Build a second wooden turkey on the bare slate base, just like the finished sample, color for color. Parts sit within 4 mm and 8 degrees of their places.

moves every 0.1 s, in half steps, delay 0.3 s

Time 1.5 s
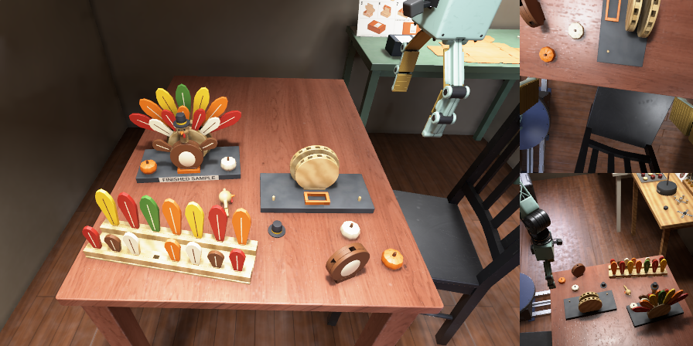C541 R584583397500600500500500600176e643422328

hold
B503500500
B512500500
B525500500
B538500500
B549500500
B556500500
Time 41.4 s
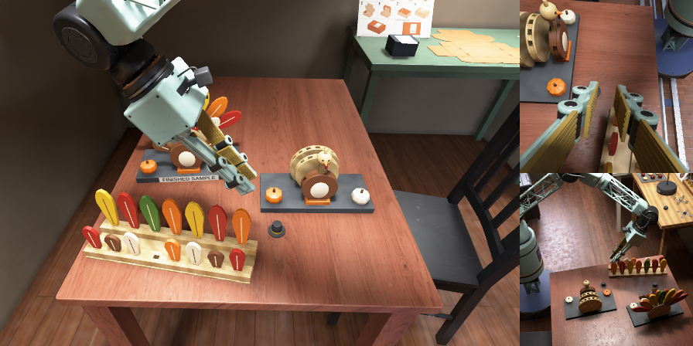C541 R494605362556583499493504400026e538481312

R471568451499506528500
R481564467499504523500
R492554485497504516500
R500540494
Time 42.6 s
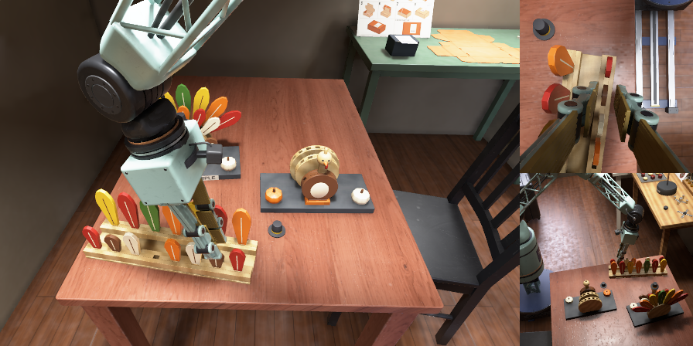C541 R481627342525597497486500401026e543472303

hold
R500522500
R500540503
R500548503
R502534501
R500520500
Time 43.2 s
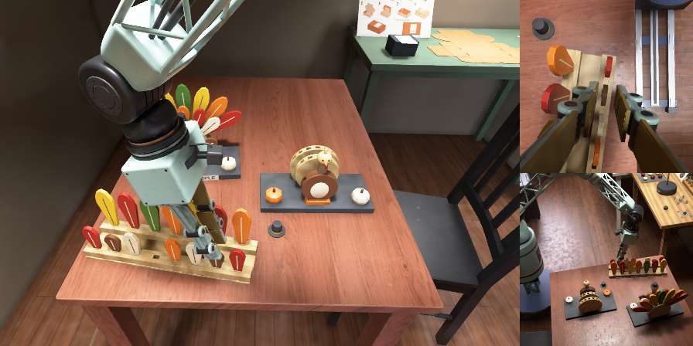C541 R482628342525597496486500401026e543472304

hold
hold
R500498500500498500474
hold
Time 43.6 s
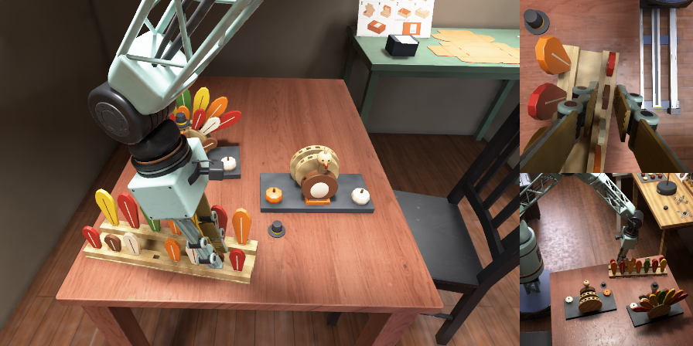C541 R482636342526597496485500401026e539476305

hold
hold
hold
hold
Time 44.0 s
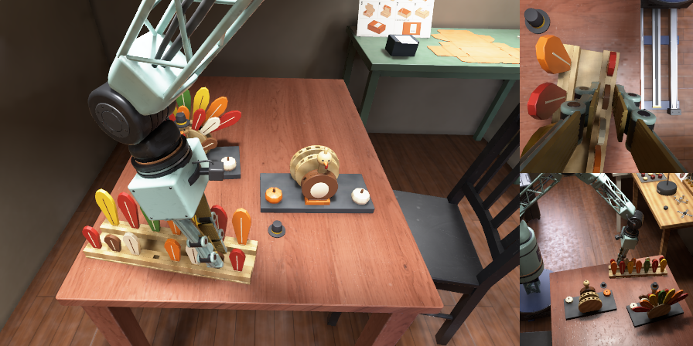C541 R481636342526597496486500401014e539476305

R500496500
R500472500
R503442500
R510414501501500508500
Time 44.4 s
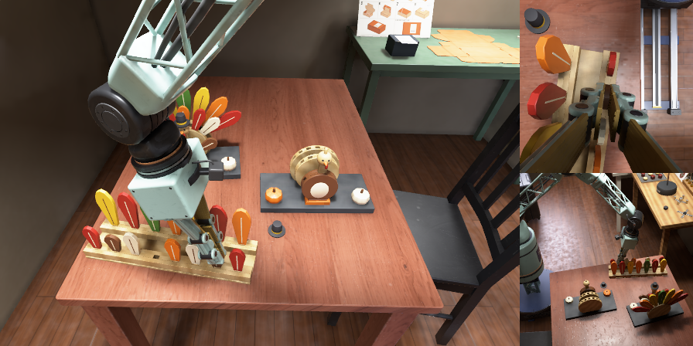C541 R481636342526597497486500401007e539476305

R523406504500498518500
R543412509499496526500
R559426515501496530500
R574442519501496533500
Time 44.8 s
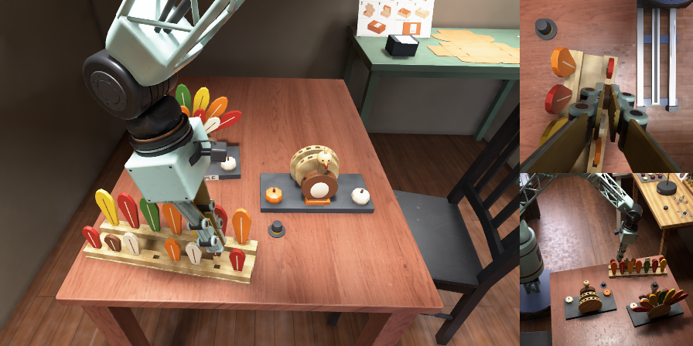C541 R483623342522598497487500401007e545470303

R585450524499496534500
R587464528499496534500
R581474529499496534500
R576482529502494531500
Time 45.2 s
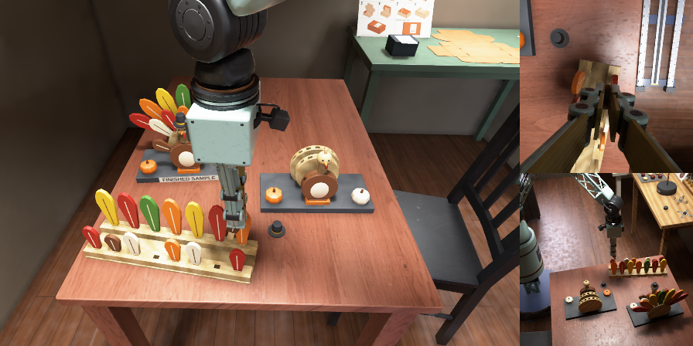C541 R496609345499600499490499400007e569450299

R566488528502496525500
R555492525500496521500
R550496522501496520500
R551498524501496520500
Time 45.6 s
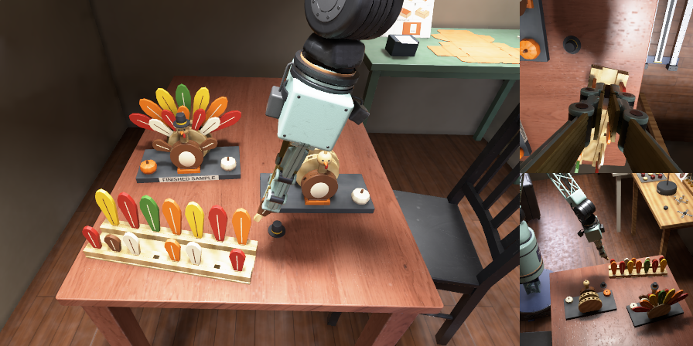C541 R512604351474597499494498400007e593438297

R551500524501498520500
R549502527501498520500
R550502525501496520500
R554506529500496521500
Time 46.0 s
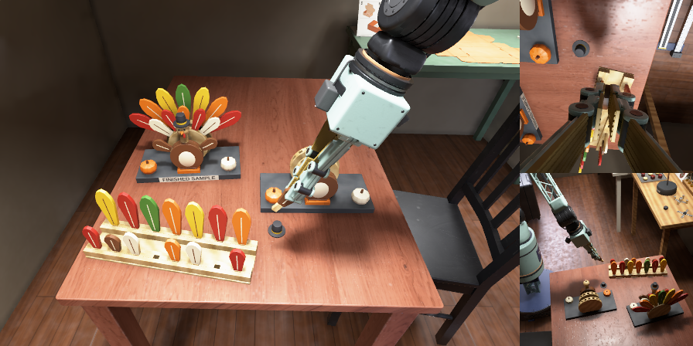C541 R523603356460592499497498400007e605435299

R559508533500496524500
R562510538502496525500
R565510541503496524500
R568514547501496523500
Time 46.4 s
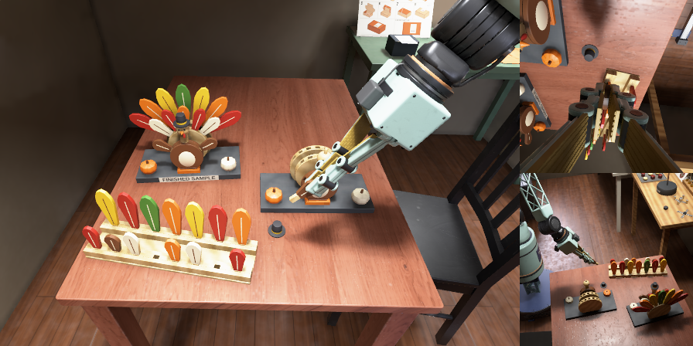C541 R534603362446584499499498400007e613435305

R570518551500496521500
R576524559500498516500
R582530567501498511500
R581536571
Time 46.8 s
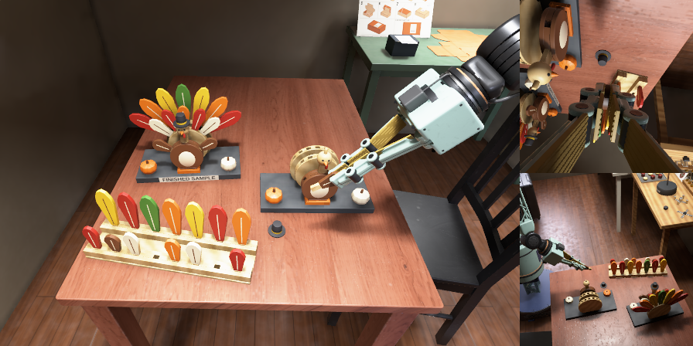C541 R548606371432573498502499400007e622438319

R576540572
R558540567
R542540558
R515534540
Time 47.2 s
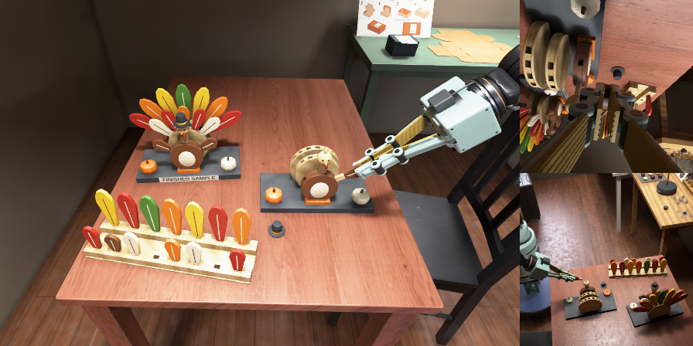C541 R565612385426567497504500400007e633447337

R496526523
hold
R493504502
hold
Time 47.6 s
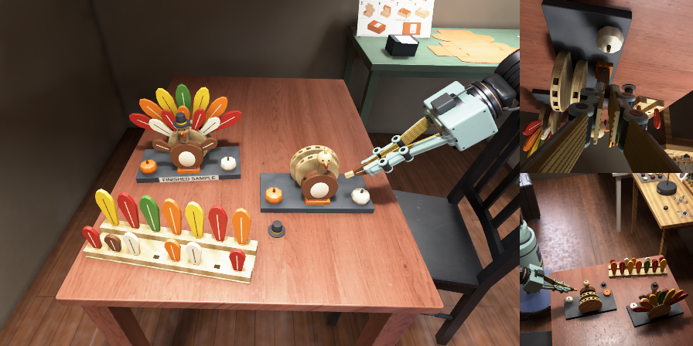C541 R572619396426567496504499400007e639454349

hold
R490506499
R483510498500502500500
R482514500
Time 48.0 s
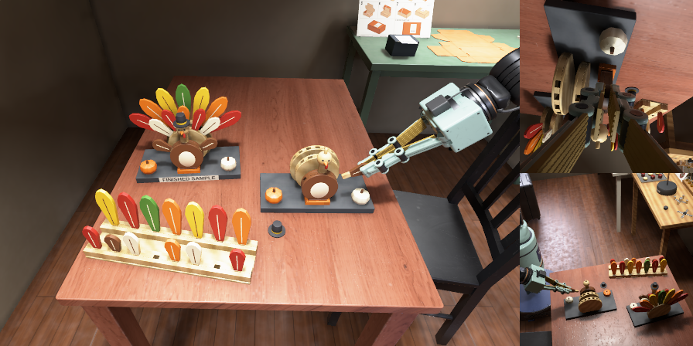C541 R570620396427568498503500400007e638455349

R487512499
R489510501
R492506501
hold
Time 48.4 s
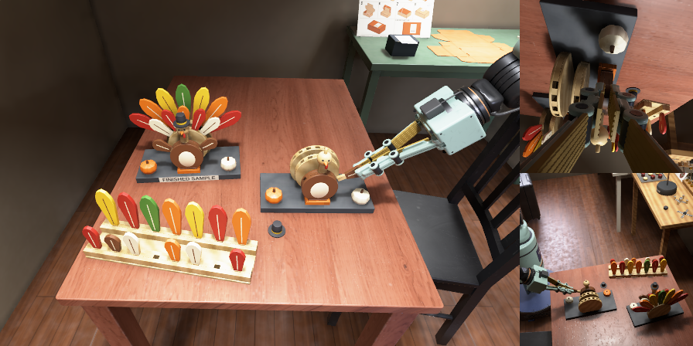C541 R568622396427568498503500400007e636456351

R497502500
hold
hold
hold
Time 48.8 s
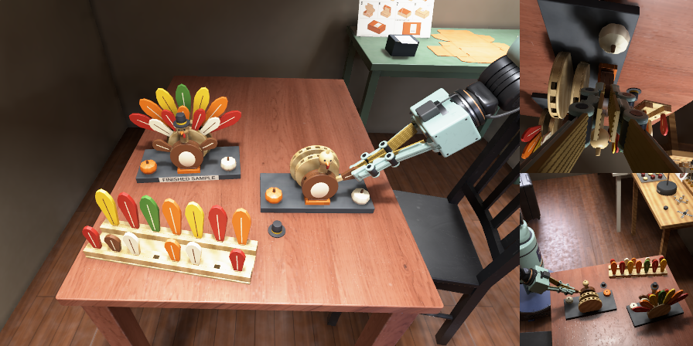C541 R566623396427568498503500400007e634457352

R493504499
R486508498
R483510501
R487508499
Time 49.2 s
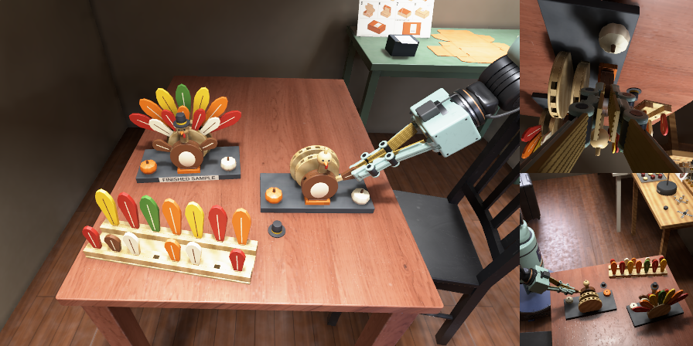C541 R566623396427568498503500400007e634457352

R492504501
R494502500500500500517
R497502500500500500500
hold
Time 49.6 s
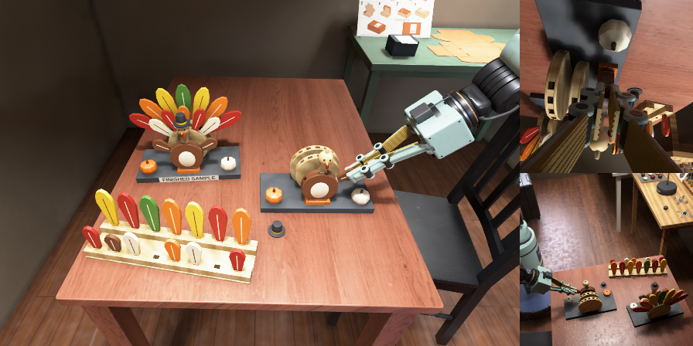C541 R563625396427568498503500400007e632458353

R500500500
R506496500
R527486500
R545470497501498498500
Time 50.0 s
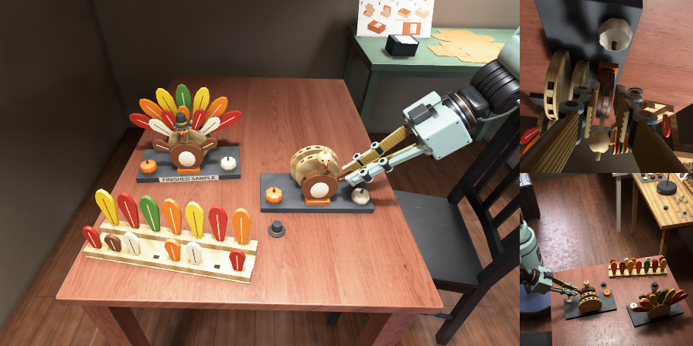C541 R562625396427568498503500400024e632459353

R533450484508488499500
R499438465514476499503
R457440449518466497500
R428446445521460497500
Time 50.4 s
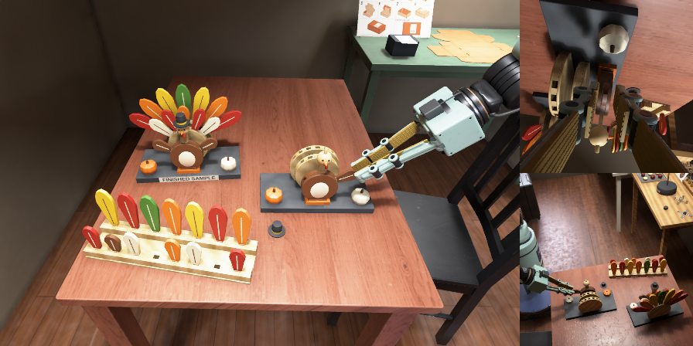C541 R569621396427568498504501400024e635456350

R409458446523456499500
R406464449524454500500
R402470454527452500500
R401474455528450501500
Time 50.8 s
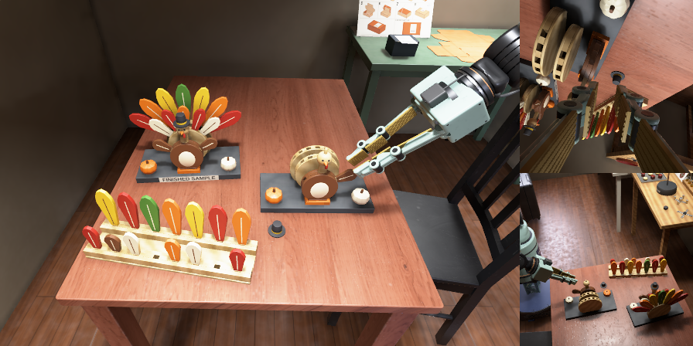C541 R559609386430571491527515405027e632448338

R398478458530448502500
R398482459530448502500
R397484460531446501500
R397488463531444501500
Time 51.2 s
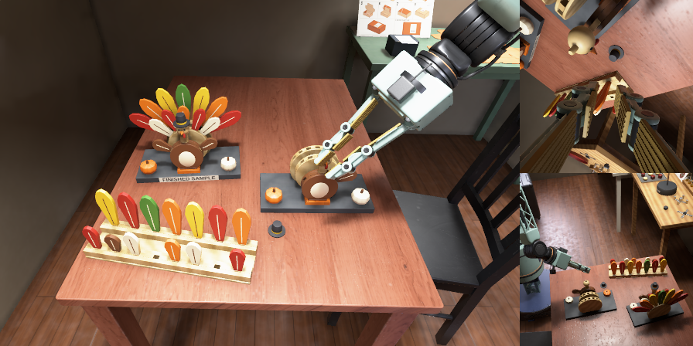C541 R539603376436575482558532425027e620444329

R396492464533444502500
R394494466534444501500
R393496467534444501500
R393500470534444501500
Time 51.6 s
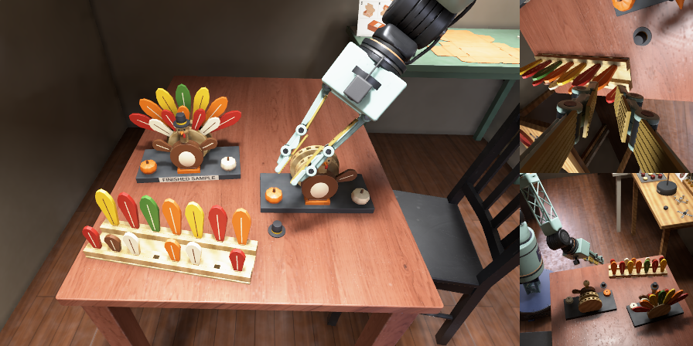C541 R517600368446580476582544462027e606444322

R393506473534444503500
R392506472534444503500
R393510473534446501500
R392514474534446501500
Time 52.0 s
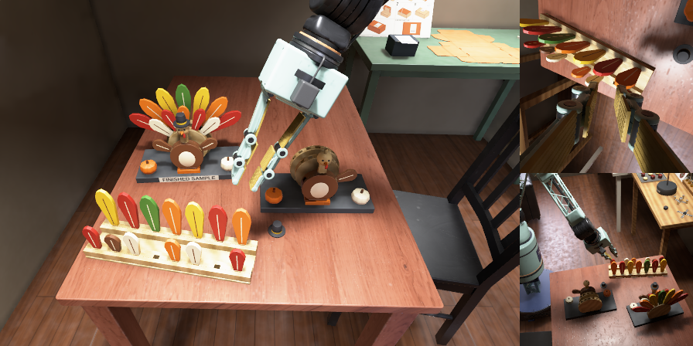C541 R495600362458587475588546510027e592447317

R392516477533448502500
R392520480531450504500
R392524480531450504500
R393530483531452504500
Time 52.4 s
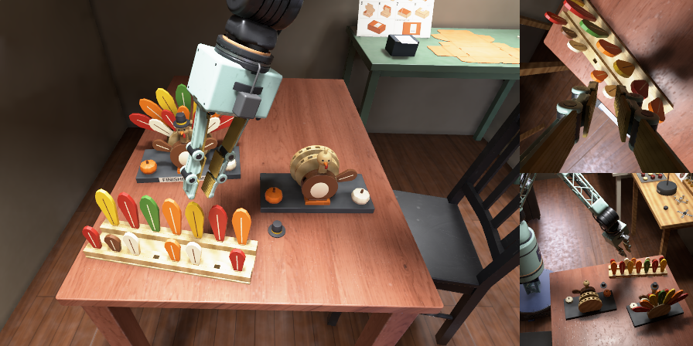C541 R473602356468593481575537555027e576452313

R396536486530456502500
R399540488527458502500
R401546488526460504500
R409554492524464503500
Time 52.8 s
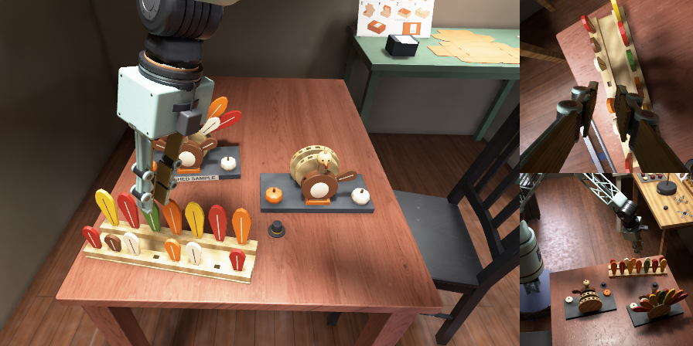C541 R451607352474596491550522584027e559461308

R427558495521470503500
R446558498517478505500
R472550499510486506500
R490538502506494505500
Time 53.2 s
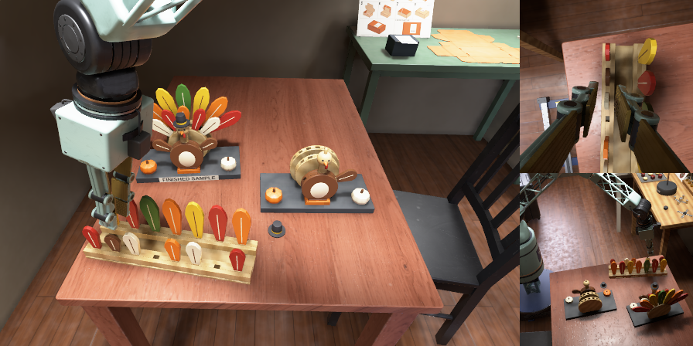C541 R431617350476597499523506597027e543472305

R500522503
hold
hold
hold
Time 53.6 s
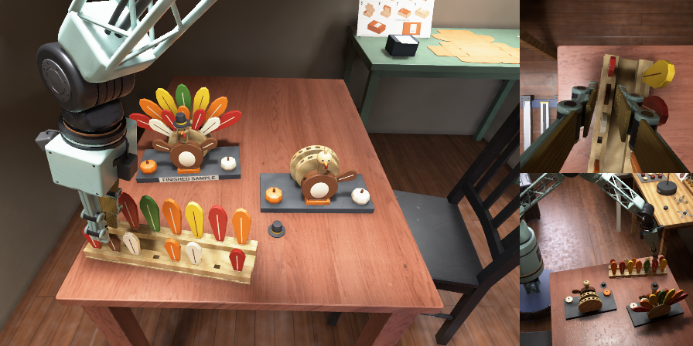C541 R426626350475597503514500599027e536480304

R502502501
hold
hold
R502500501
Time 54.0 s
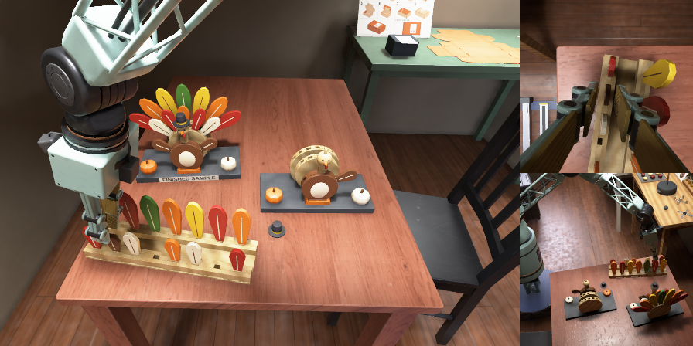C541 R426627350474597504514500599027e536479304

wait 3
R499520502
R497540503
R497548503
R499534502
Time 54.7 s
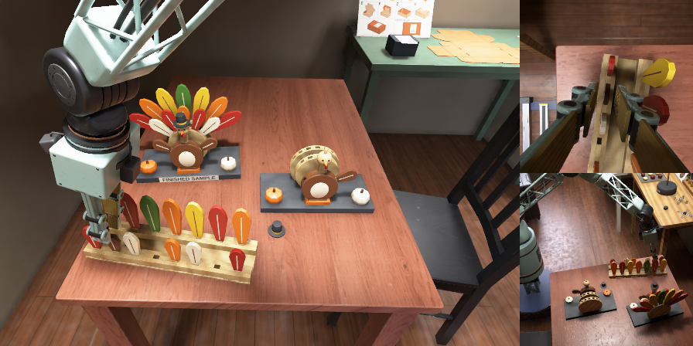C541 R426627350474596504514500599027e536479305

R502518501
hold
hold
R500498500500500500473
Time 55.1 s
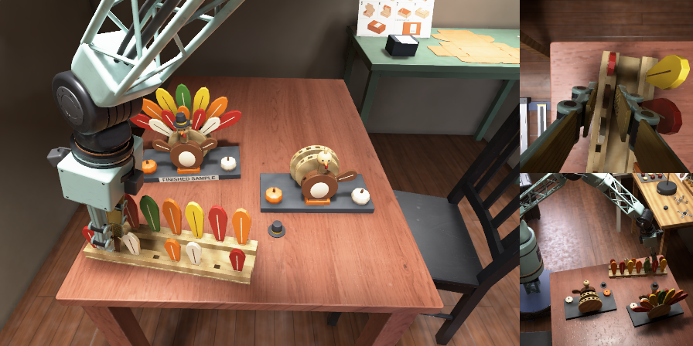C541 R425635350474597503514500599027e533483306

hold
hold
hold
hold
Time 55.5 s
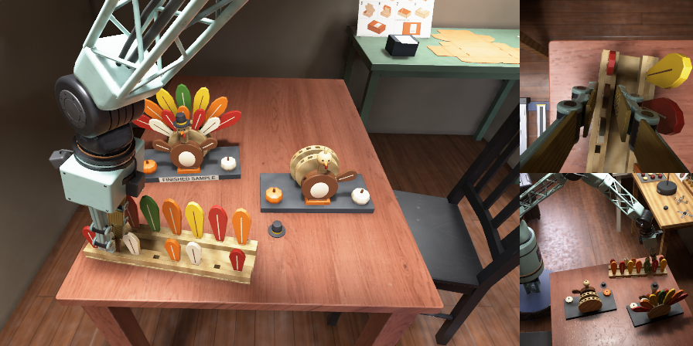C541 R426636351474597503514500599026e533484306

hold
R500496500
R500472500
R500444500501500498500
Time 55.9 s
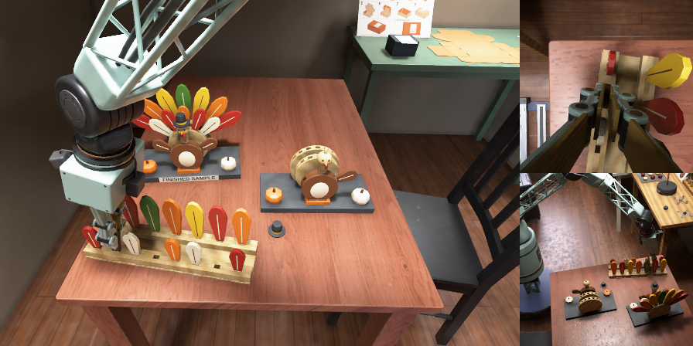C541 R426636351474597503514500599007e533484306

R509418505501498490500
R518410513499496480500
R536408526498496469500
R551414536496496462500
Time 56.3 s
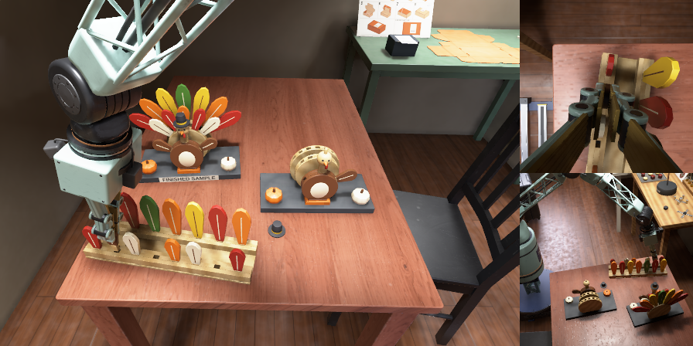C541 R426628351474597504514500599007e535481305

R560426544496496459500
R565440547497496458500
R570456548497494455500
R571464549498494453500
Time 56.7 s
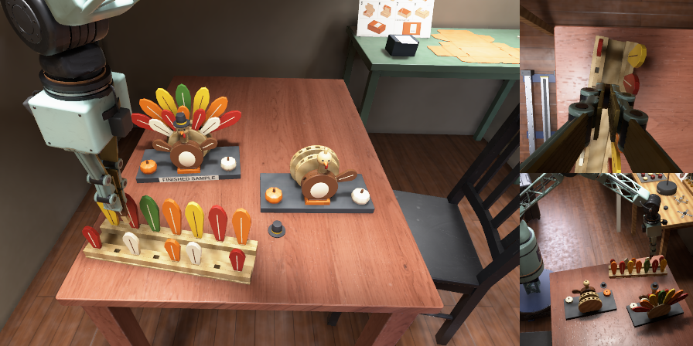C541 R434609356493600502511499599007e537479305

R573474550498494453500
R577482552498496453500
R580494551498496453500
R583502551498494453500
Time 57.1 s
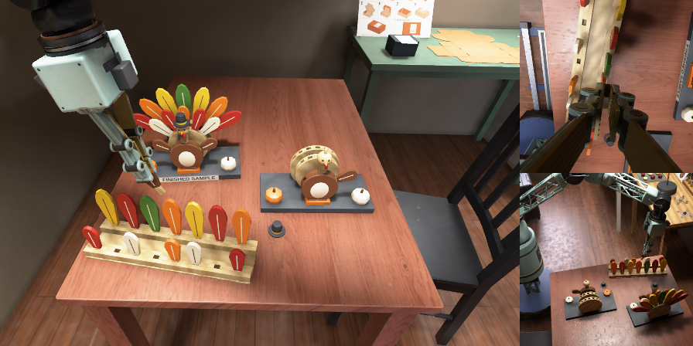C541 R448599366520598500506498600007e533487311

R586510551498494453500
R590518552500494455500
R596530552500494455500
R598538549500494457500
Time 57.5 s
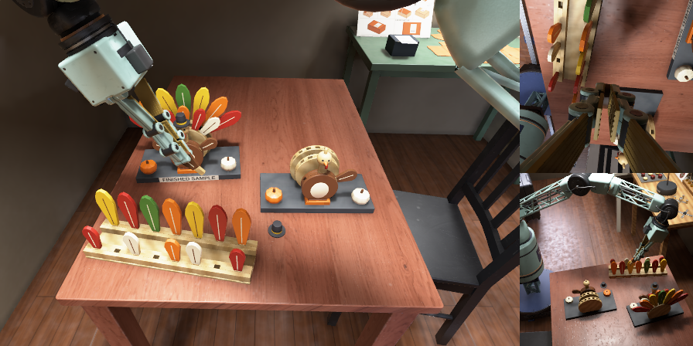C541 R464597377546589500502499600007e527500319

R596546545499496467500
R595550541500496479500
R594554535501498490500
R591556527
